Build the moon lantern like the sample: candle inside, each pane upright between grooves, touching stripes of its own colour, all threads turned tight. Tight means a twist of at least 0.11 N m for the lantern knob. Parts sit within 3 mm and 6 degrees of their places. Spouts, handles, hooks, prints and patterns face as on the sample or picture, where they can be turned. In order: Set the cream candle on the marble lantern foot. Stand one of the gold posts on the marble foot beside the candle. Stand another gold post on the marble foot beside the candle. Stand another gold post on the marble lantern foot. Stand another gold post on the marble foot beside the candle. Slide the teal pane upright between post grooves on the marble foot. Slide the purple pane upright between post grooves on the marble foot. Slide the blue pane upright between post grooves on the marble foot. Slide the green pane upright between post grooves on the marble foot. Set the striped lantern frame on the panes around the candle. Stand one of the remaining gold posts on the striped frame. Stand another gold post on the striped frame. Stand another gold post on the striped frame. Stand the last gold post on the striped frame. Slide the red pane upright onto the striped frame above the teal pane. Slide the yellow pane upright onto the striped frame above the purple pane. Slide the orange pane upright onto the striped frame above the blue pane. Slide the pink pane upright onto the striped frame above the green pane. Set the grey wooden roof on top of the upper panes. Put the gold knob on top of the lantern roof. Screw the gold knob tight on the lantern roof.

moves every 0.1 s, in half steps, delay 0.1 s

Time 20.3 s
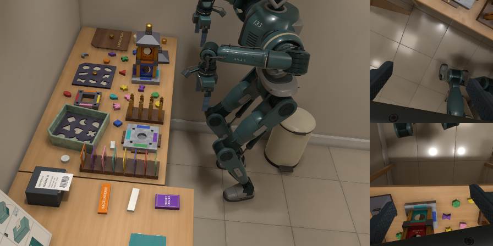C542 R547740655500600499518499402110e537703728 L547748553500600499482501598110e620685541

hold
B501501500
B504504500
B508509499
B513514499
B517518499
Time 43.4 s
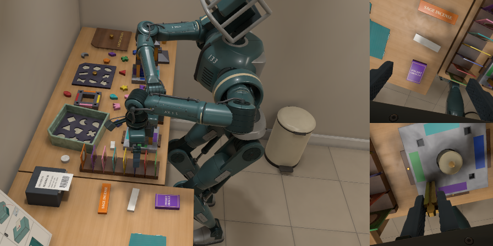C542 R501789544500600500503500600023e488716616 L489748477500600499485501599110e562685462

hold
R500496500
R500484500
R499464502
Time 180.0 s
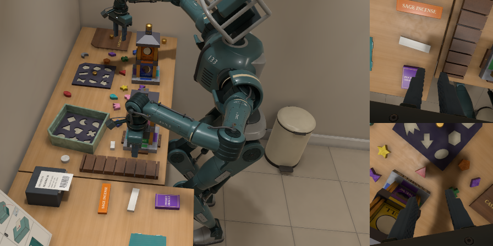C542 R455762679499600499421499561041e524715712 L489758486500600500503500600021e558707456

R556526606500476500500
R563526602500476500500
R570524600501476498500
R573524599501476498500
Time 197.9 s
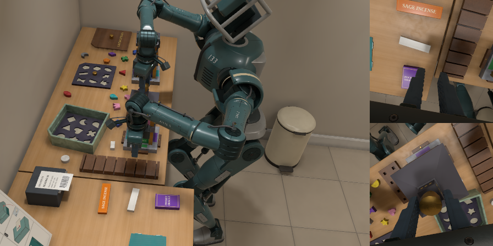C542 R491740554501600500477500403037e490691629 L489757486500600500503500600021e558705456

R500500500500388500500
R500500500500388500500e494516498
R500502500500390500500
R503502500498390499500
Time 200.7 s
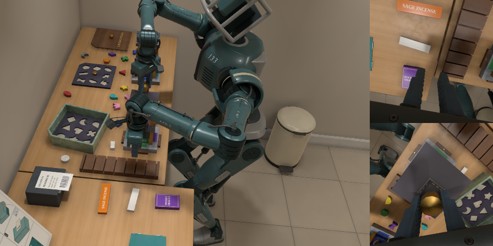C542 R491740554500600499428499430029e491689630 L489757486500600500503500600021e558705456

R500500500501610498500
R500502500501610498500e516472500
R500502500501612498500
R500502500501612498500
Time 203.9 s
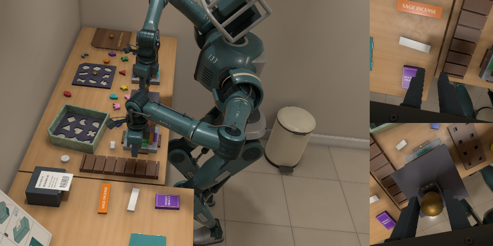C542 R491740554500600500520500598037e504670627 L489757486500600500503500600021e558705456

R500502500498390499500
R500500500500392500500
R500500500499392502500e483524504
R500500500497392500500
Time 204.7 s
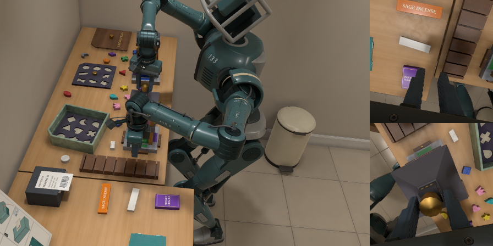C542 R491740554500600499401501516037e494682629 L489758486500600500503500600021e558705456

R500502500500392500500
R500500500500390500500
R500500500498392499500
R500500500498392499500
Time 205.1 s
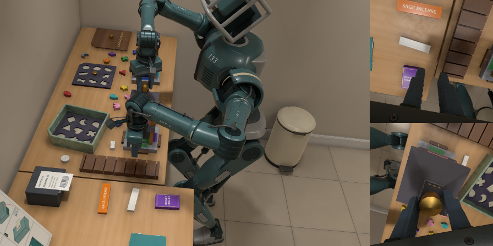C542 R491740554501600500420500439037e491687629 L489757486500600500503500600021e558705456

R500502500500392500500e494518498
R500500500500392500500
R500500500500392500500
R500500500500392500500
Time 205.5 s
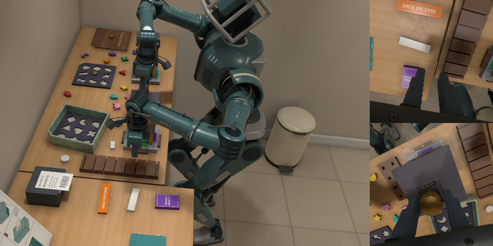C542 R491740554501600500488500401037e490692629 L489758486500600500503500600021e558705456

R500500500500390500500
R501500498500390500500e496514499
R501500498498394499500
R500500500500428500500
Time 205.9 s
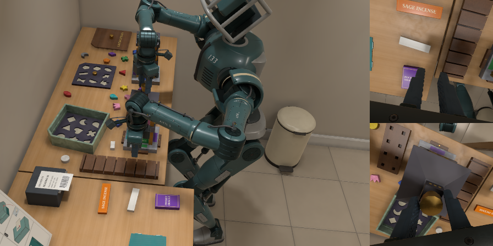C542 R491740554501600500563499423037e488696628 L489757486500600500503500600021e558705456

R500500500500470500500
R500500500
hold
R500500500500500500463
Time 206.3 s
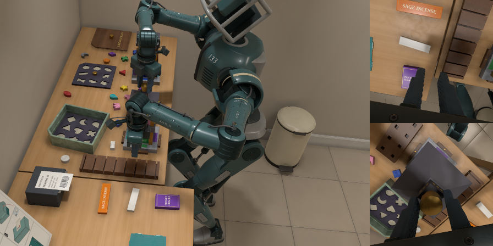C542 R491740554501600499579499439037e488698628 L489758486500600500503500600021e558705456

R500500500
hold
hold
R500500500500504500500
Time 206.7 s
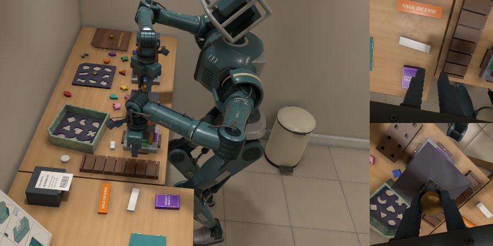C542 R491740554501600499579499439029e488698628 L489758486500600500503500600021e558705456

R500500500500538500500
R500500500500580500500
R500500500500602500500
R500500500502608501500
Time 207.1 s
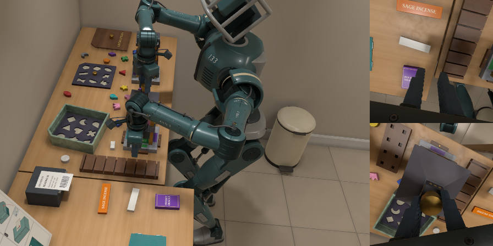C542 R491740554501600499551499414029e488697628 L489758486500600500503500600021e558705456

R500500500502608501500e509476502
R500502500500608500500
R500502500500608500500
R500502500503608500500
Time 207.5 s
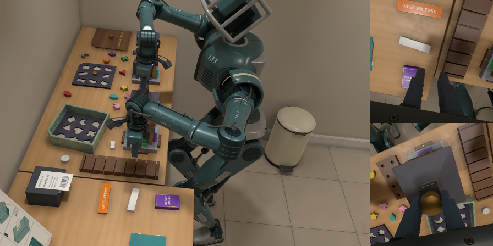C542 R491740554501600499473499404029e489692629 L489758486500600500503500600021e558705456

R500502500503608500500
R500502500500610500500
R500502500500610500500e513472500
R500502500501608498500
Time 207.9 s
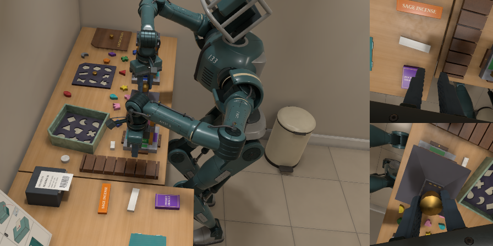C542 R491740554500600499412500453029e491688630 L489757486500600500503500600021e558705456

R500502500501608498500
R500502500501608498500
R500502500501608498500
R500502500501610498500
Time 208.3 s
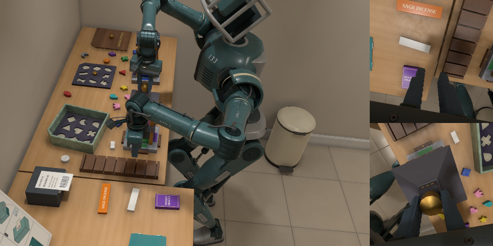C542 R491740554500600499405501530029e494682630 L489757486500600500503500600021e558705456

R500502500501610498500e519470493
R500502500501608498500
R500502500501608498500
R500502500500608500500
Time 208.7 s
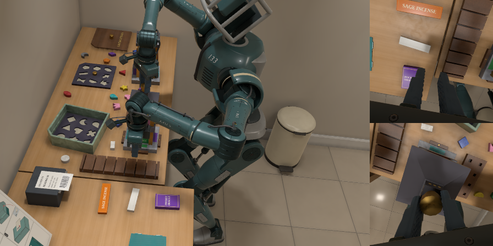C542 R491740554501600499456501590029e498676629 L489757486500600500503500600021e558705456

R500502500500608500500
R500502500501608498500
R498502499501608498500
R500502500500608500500e533468486
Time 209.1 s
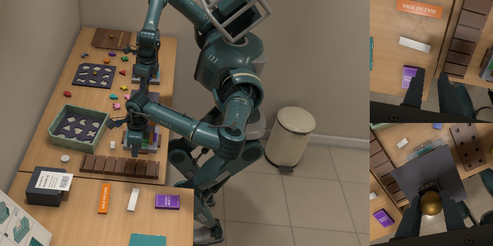C542 R491740554501600500534500594029e503671627 L489757486500600500503500600021e558705456

R499502502500610500500
R500502500501606498500
R498502499501572498500
R500502500500530500500
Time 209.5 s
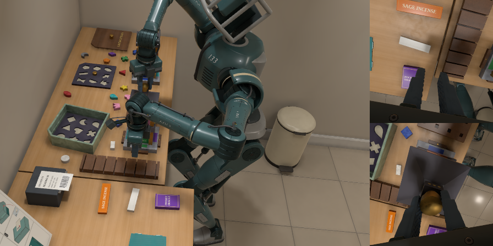C542 R491740554501600500590500543029e510664624 L489757486500600500503500600021e558705456

R499502502
hold
hold
R500502500500498500510
R500502500500498500508
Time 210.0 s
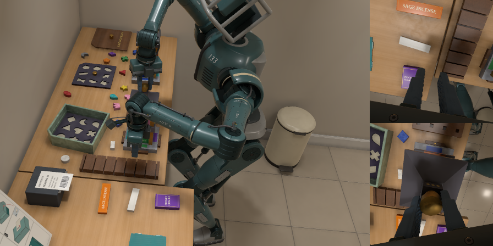C542 R491740554500600499593500537029e511663623 L489757486500600500503500600021e558705456

hold
hold
R500498500500498500500
R500500500500464500500
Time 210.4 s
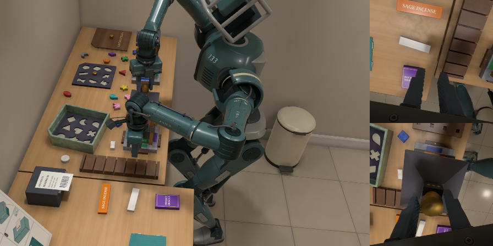C542 R491741554500600499593500538037e511663623 L489757486500600500503500600021e558705456

R500500500500420500500
R499500502500396500500
R500500500500392500500
R500500500498392499500
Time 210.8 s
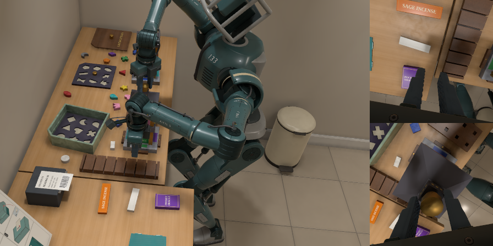C542 R491741554500600500564500577037e506667626 L489757486500600500503500600021e558705456

R500500500498392499500
R500500500500392500500
R500500500500390500500e480524504
R500500500500392500500
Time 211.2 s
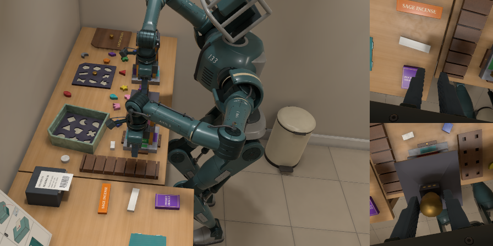C542 R491740554501600500490500599037e500674628 L489757486500600500503500600021e558705456

R500500500499392502500
R500502500498392499500
R500500500498392499500
R500500500500390500500
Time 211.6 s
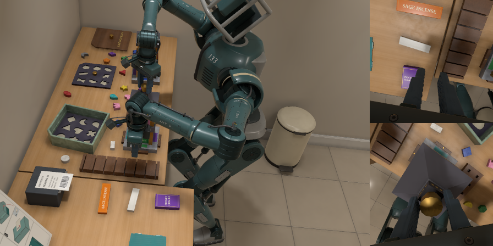C542 R491741554501600500421501562037e496680629 L489757486500600500503500600021e558705456

R500500500499390502500e487522502
R500502500500392500500
R500500500500392500500
R501500498498392499500
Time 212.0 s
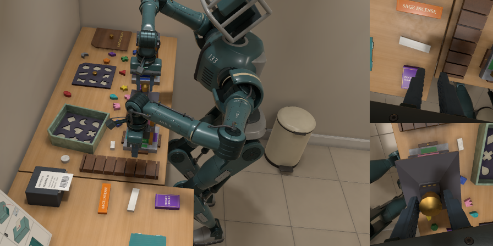C542 R491741554500600500401500485037e493685629 L489757486500600500503500600021e558705456

R500500500498392499500
R500500500500392500500e493518499
R500500500500392500500
R500500500500390500500
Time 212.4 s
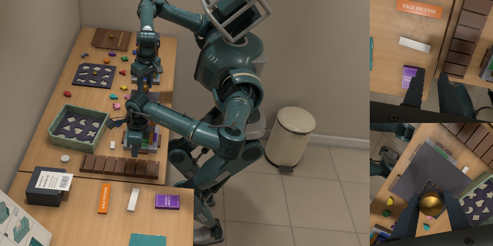C542 R491741554501600499442500419037e490690629 L489758486500600500503500600021e558705456

R500502500500392500500
R500500500500392500500
R500500500500390500500e496514499
R500500500500392500500
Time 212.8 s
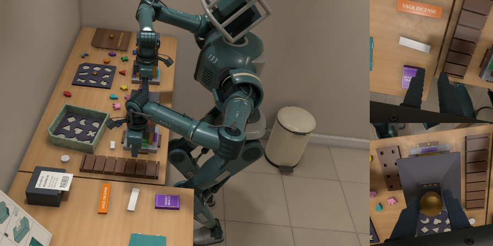C542 R491740554501600500518499402037e489695629 L489758486500600500503500600021e558705456

R500500500500394500500
R500500500500428500500
R500500500500470500500
hold
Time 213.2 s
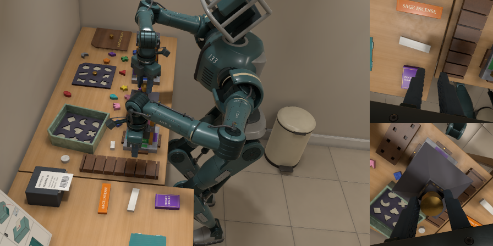C542 R491741554501600500577499437037e488698628 L489758486500600500503500600021e558705456

hold
R500500500500500500463
hold
hold
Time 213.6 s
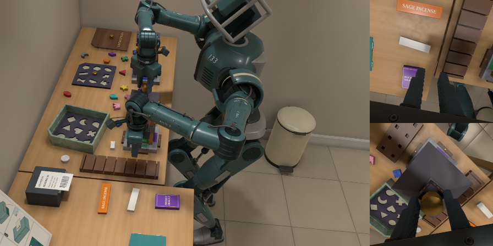C542 R491740554500600500579499439031e488698628 L489758486500600500503500600021e558705456

hold
R500500500500504500500
R500500500500538500500
R500500500500580500500
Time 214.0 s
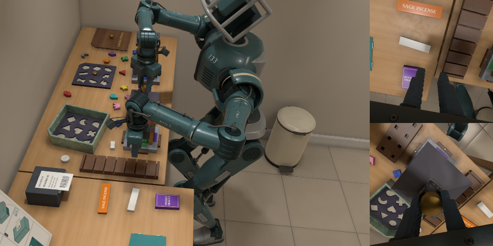C542 R491740554500600500577499436029e488698628 L489758486500600500503500600021e558705456

R500500500500602500500
R500500500500608500500
R500502500500608500500e507476504
R500502500500608500500
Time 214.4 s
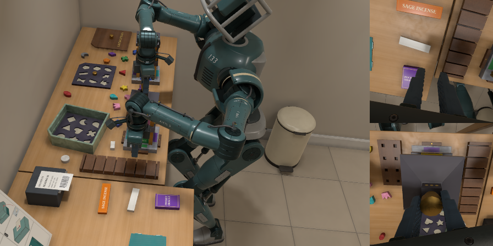C542 R491741554500600499513499401029e488695629 L489757486500600500503500600021e558705456

R500502500500608500500
R500502500501606498500
R500502500501584498500
R500502500500556500500
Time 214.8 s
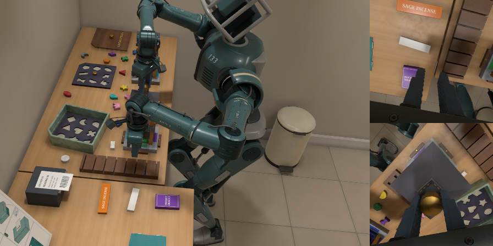C542 R491741554501600499440500420029e490691629 L489757486500600500503500600021e558705456

R500502500500542500500
R498502499501538498500
R498502499501536498500
R500502500500536500500
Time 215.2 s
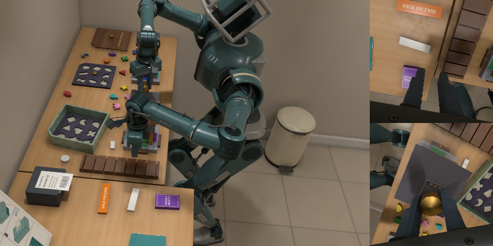C542 R491740554501600499418500443029e491689629 L489757486500600500503500600021e558705456

R500502500500558500500
R500502500501588498500e511476499
R500502500503604500500
R500502500502608501500
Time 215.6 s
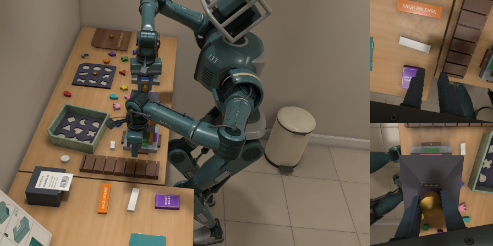C542 R491741554501600499400500491029e492686630 L489757486500600500503500600021e558705456

R500502500500610500500
R500502500501608498500
R500502500501608498500
R500502500501610498500
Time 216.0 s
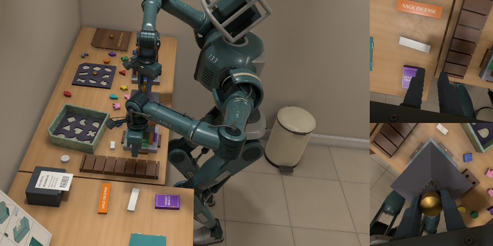C542 R491741554500600499424501565029e495680629 L489757486500600500503500600021e558705456

R500502500501610498500e523470491
R500502500503608500500
R498502499502608501500
R497502500500608500500
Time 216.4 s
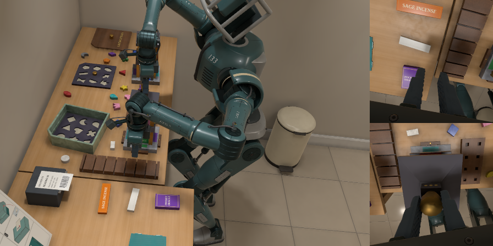C542 R491741554501600500495500600029e500674628 L489758486500600500503500600021e558705456

R500502500501608498500
R500502500503610500500
R500502500503610500500
R500502500501606498500
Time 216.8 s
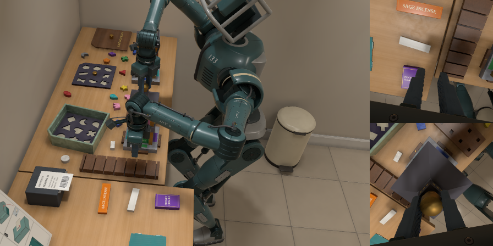C542 R491741554500600499569500573029e505668626 L489757486500600500503500600021e558705456

R500502500501572498500
R500502500501530498500
hold
hold
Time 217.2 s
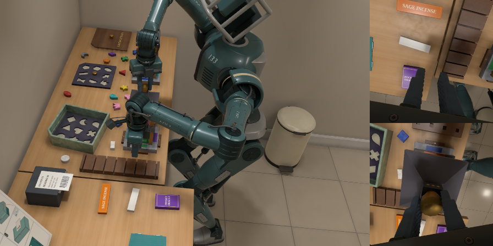C542 R491741554501600499593500537029e510664624 L489757486500600500503500600021e558705456

R500502500500498500510
R500502500500498500508
hold
hold
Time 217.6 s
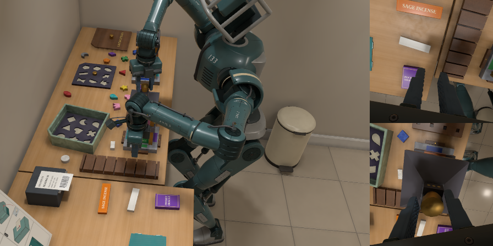C542 R491741554500600499593500537037e510664624 L489758486500600500503500600021e558705456

R500500500501482498500
R500500500500442500500
R500500500500406500500
R502500501500392500500
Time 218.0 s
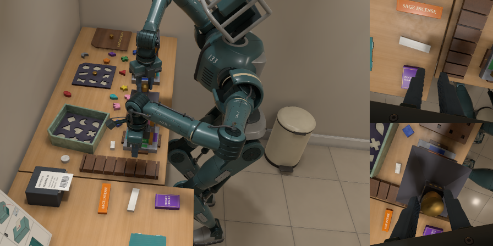C542 R491741554501600500579500562037e508666625 L489757486500600500503500600021e558705456

R500500500500392500500e474524512
R500500500500392500500
R500500500498392499500
R500500500498392499500
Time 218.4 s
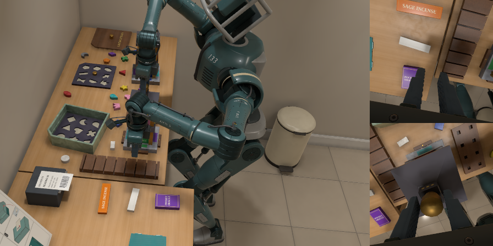C542 R491741554501600500510500600037e502672627 L489757486500600500503500600021e558705456

R500500500499392502500
R500500500499392502500e482524506
R500500500500390500500
R500500500500392500500
